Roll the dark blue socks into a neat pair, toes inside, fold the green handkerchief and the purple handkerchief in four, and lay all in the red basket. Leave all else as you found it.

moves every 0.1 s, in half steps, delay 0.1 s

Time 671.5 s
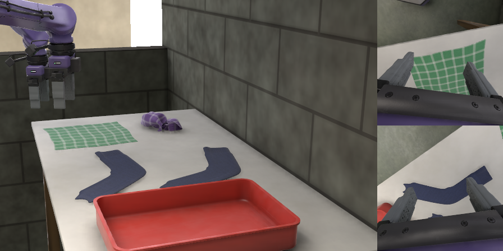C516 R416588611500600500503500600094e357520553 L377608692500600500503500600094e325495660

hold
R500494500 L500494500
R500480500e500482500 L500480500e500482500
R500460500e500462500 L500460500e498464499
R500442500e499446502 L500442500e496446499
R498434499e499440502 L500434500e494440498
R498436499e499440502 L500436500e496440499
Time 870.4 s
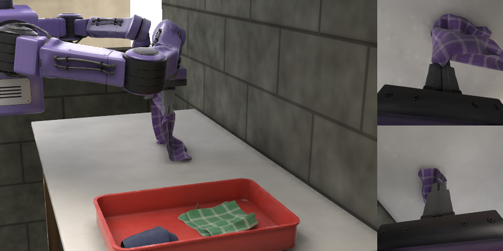C516 R483601629498600510406501467002e475554541 L466601676515599495530491405006e394549734

R396600463e480552463 L396594467
R398600464e479550468 L396594467
R395600464e477554471 L396594467
R398598464e474554474 L397592465
R406588467e476548478 L405584468
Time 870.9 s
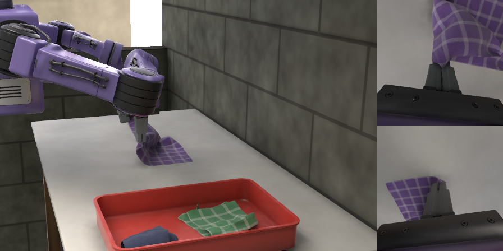C516 R464619623497600509406501467002e471564534 L447619670518598496530491405006e385556737

R418574471e478542482 L417572472
R433560477e482534487 L429558479
R442548481e484530491 L441546482
R454536485 L453534486
R465528487 L463524490
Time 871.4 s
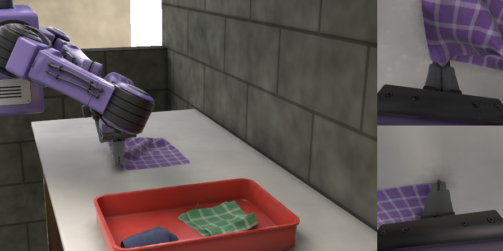C516 R449633617497600509406500467002e467572530 L432632665518598496530491405006e379563737

R473520490 L470518493
R480516493 L476512495
R486510495
hold
hold
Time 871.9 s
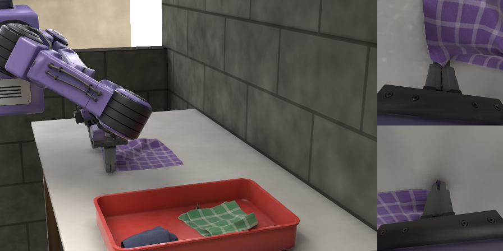C516 R444637616497599510406500467002e466574529 L427636663518598496530490405006e378564737

L497502500
hold
hold
R498502499498500499538 L498500503500498500534
R500502497
hold
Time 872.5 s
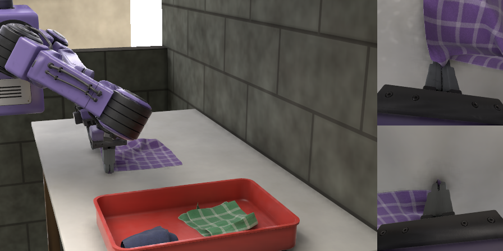C516 R443638615497600509406500467007e466574529 L426636663518598496530490405006e378564737

L500500500
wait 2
R498500499 L502498501500500503500
R487500493 L497494500497502508500
R475500490500500503500 L493488500496502516500
R466498486 L490482500492500521500
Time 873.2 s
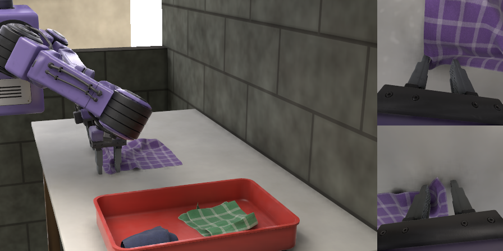C516 R443638615498600509406501467040e466574529 L426636663517599496531491405040e378564737

R464492484499500502500e496504495 L490474503494496525500
R477462484491498499500e509488509 L497460508499476522500
R495432487486498495500e523466524 L505446513506454519500
R520408497484498496500e534444534 L520434517512432514500
R538406505485500494500e536436536 L532432521512418511500
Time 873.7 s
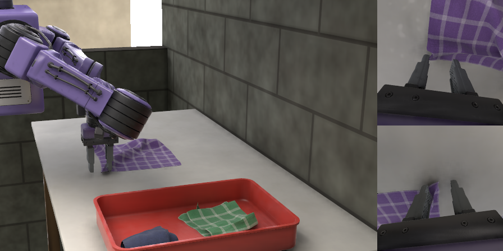C516 R438635612497600507406500467040e466573529 L425631663504600493536492407040e380560738

R551418515e529442528 L542436520510408507500
R559430518e520452520 L546442518505402503500
R564440521e514460515 L550448516502400501500
R569446525e512466511 L553450516500398500500
R572448527e511468513 L556448518500398500500
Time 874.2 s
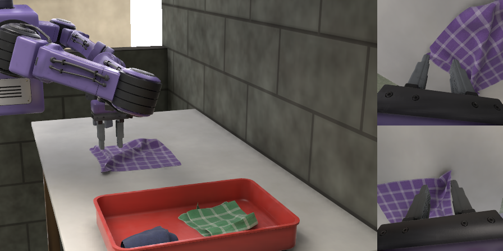C516 R447618614500600500406500466040e472562534 L433618667500600500584500446040e387553737

R573448528e510468517 L559448518500400500500
R572450527e509472519 L557450516500402500500
R567452526500500500500 L554454517500408500500
R554462521 L542462513500424500500
R540472516 L532470511500444500500
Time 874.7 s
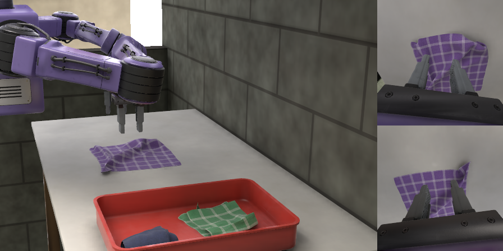C516 R460609619500600499406500466040e474556537 L443609671500600500600500509040e391547736

R524484507 L518482506500466500500
R512492504
hold
hold
hold
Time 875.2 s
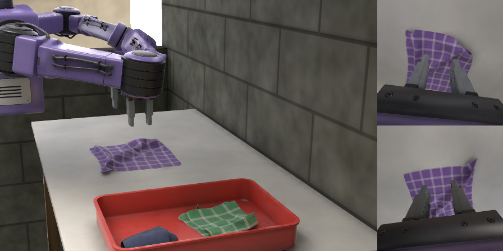C516 R465605621500600499406499466040e474554538 L447605672500600500594500534040e393543735

R495526507500504500492e502500501 L503526502500504500493e500520500
R491554513500506500500e496536512 L505556506500508500500e501536498
R485590521500512500500e492558521 L507592507500512500500e503552500
R481612526500514500500e487578525 L509614509500514500500e502560497
R484618523e485574521 L507620507e503558492
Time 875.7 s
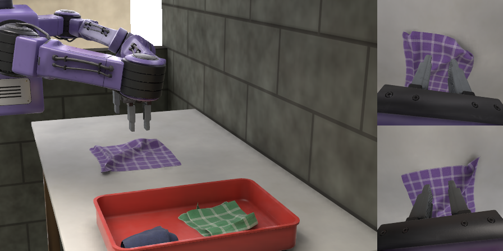C516 R464611623500600499405500469032e474557540 L448611673500600500595500531033e393547735

R486614517e482566514 L505612506e503554492
R491602509e483558507 L502602504e501548491
R495590504e483550503 L500588500
R497572500 L500570500500502497500
R500552500 L500550500
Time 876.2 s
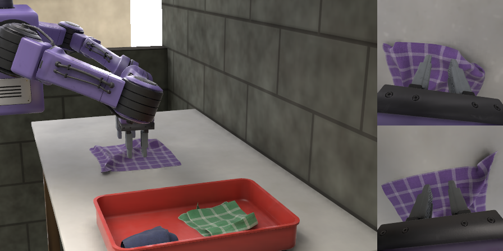C516 R462632626500600499404499473032e471570543 L449632674499600500596501527033e394557734

L500530500
R500514500
L500504500500500500497
L500504500500500500496
hold
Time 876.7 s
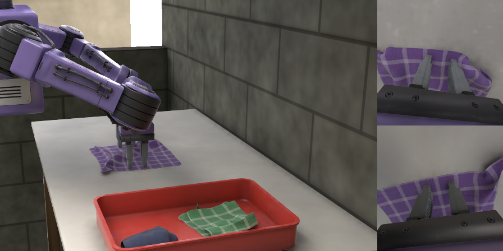C516 R462638626500600499404500473032e470573544 L449638674500600500597500526031e394560733

L502504501500500500503
hold
L500504500
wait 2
R500504500502502501493 L500504500500500500493
hold
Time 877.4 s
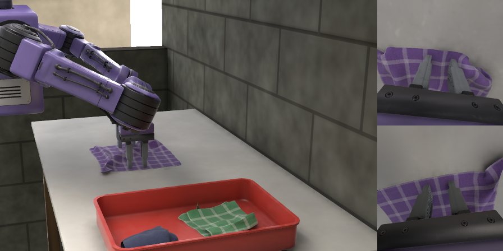C516 R462638626500600500404500473032e470573544 L449638674500600500597500526032e394560733

L500504500500500500493
R500504500500500500493
L502504501500500500493
R500504500500500500493
L502504501500500500495
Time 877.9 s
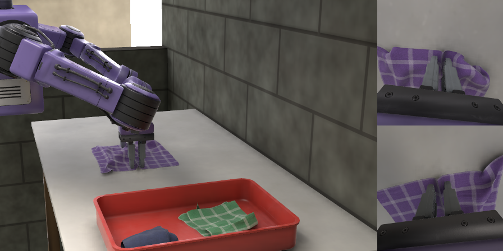C516 R462638626500600500403500474018e470573543 L449638674500600500597500526013e394560733

R500504500499500502496
L500504500500500500497
R500504500499500502497
hold
hold
